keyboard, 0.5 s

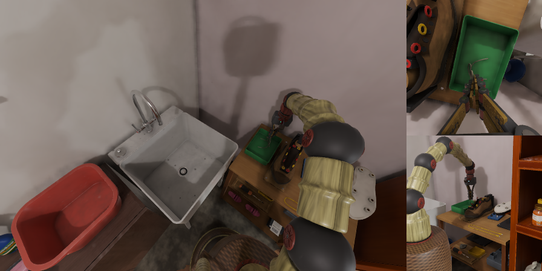R 430 746 540, 0 100 -1, -93 0 36, 1. Base. Head 39 54. Camera 841, 0 81 58, 100 0 0

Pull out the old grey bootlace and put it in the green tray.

> d5 f49 s7 x1
